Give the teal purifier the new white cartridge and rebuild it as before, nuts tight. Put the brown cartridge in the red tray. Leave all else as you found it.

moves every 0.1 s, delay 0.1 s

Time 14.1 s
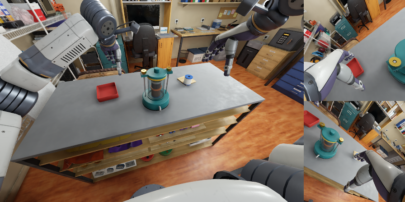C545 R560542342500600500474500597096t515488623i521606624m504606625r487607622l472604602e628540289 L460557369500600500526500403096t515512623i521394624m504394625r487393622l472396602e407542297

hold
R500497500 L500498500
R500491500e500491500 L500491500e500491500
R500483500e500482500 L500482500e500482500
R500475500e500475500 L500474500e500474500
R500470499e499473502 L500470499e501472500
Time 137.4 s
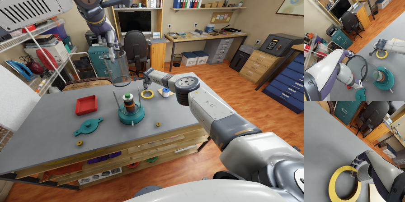C545 R488636421502600495477506597008t515535625i524558625m507558625r490543556l478542551e537566333 L456538364500600500509500400093t515506624i524399625m506399625r490457556l478458551e401513283

L453503524500519500500
L459521521500520500500
L469539515500520500500
Rt502513496i499496499 L476549512501519500500
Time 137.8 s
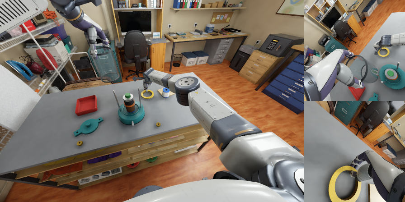C545 R488636421503600495477506597008t515535625i524558625m507558625r490543556l478542551e537566332 L440544372500600499483499401093t515506624i524399625m506399625r490457556l478458551e394522283

L480554510501519500500e482535499
L481554509500518500500e486533499
L481553509500518500500e490534501
L481554510500518500500e494534503
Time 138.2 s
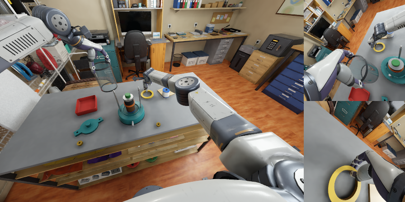C545 R488636421503600495477506597008t516535625i524558626m507558625r490543556l478542551e537566332 L433565376500600499460499408093t515506624i524399625m506399625r490457556l478458551e388536283

L481555510501518500500e496534502
L481555510501518500500e500533504
L481553509500518500500e505532507
L482551509500518500500e510531510
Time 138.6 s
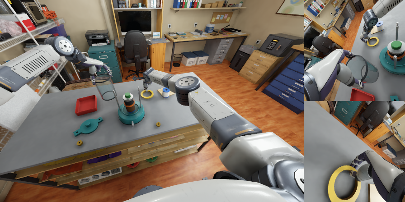C545 R488635421503600495477506597008t516535625i524558626m507558625r490543556l478542551e537566333 L425585380500600500439500421093t515506624i524399625m506399625r490457556l478458551e388549285

L485543508500515500500e512524511
L489535506501512501500
L493519503501507501500
hold
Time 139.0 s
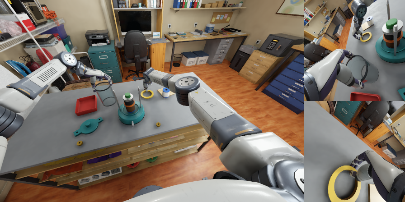C545 R488636421503600495477506597008t516535625i524558626m507558625r490543556l478542551e537566332 L420600383500600500427500432093t515506624i524399625m506399625r490457556l478458551e392557288

Rt500513496m499493497 L499500500
hold
hold
Rt500508498i500497499m499495498
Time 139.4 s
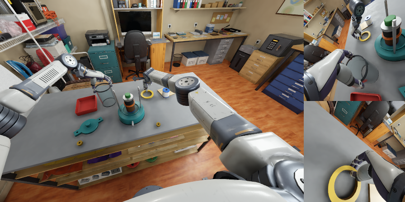C545 R488636421503600495477506597008t516535625i524558626m507558625r490543556l478542551e537566332 L420600383499600500427500432093t515506624i524399625m506399625r490457556l478458551e392557288

Rt500502500i500499500m500499500
Rt500498500i500502500m500501500
R500498500t500497500i500504500m501504500
R500491500t500494500i500507500m500507500r500499501l500500501
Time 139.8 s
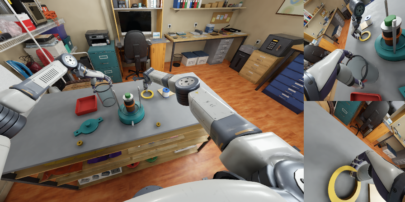C545 R488636421503600495477506597012t515533625i524560626m507559625r490543556l478542551e537566333 L420600383499600500427500432093t515506624i524399625m506399625r490457556l478458551e392557288

R500482500t500484499i500515500m500517500r500498504l500498504
R500473499t500487499m500514500l500499503
R500468498m500509500r500498507l501498505
R498463493r500499505l500500503e517471504
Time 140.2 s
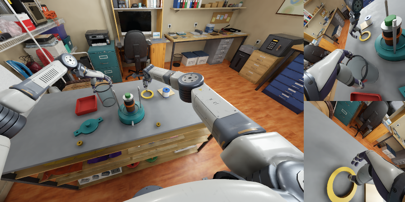C545 R488627421503600495477506597040t515519624i524574626m507575625r490541560l478540554e541560334 L420600383499600500427500432093t515506624i524399625m506399625r490457556l478458551e392557288

R496458488r500500504l500500503
R493453480r500500502l500500502
R491451474501500500500r500500502
R490449471
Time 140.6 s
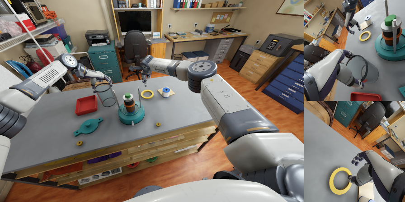C545 R486610414503600495477505597042t515518624i524575626m507575625r490540565l478540558e549547335 L420600383499600500427500432093t515506624i524399625m506399625r490457556l478458551e392557288

R489448471l501500501
R489448470500500501500r500500501e513465495
R489449470e510466494
R489451468501500501500l500499501e509467493
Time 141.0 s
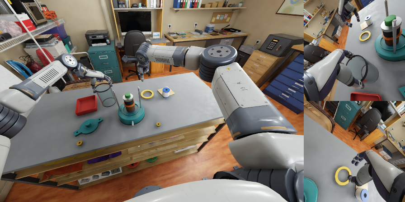C545 R482590403502600497478503597042t515518624i524575626m507575625r490540566l479540559e556534333 L420600383499600500427500432093t515506624i524399625m506399625r490457556l478458551e392557288

R487453465e506470492
R484461459
R483469454500500500500
R481481448501500500500
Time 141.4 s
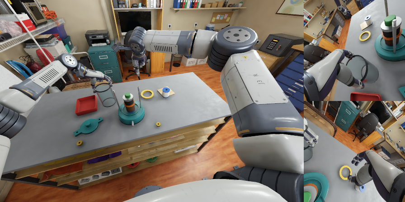C545 R476575388501600498478502597042t515518624i524575626m507575625r490540566l479539560e558523330 L420600383499600500427500432093t515506624i524399625m506399625r490457556l478458551e392557288

R480490446e499482493
R480501446501500501500e494486495
R481507449e491489496
R484509459
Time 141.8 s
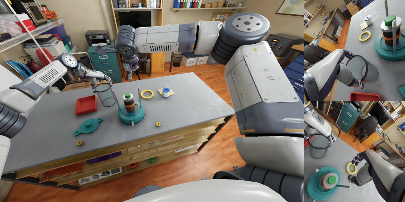C545 R469574368500600500478500598042t515518624i524575626m507575625r490540566l479539560e556518328 L420600383499600500427500432093t515506624i524399625m506399625r490457556l478458551e392557288

R488507470
R494504484
R498502493
hold
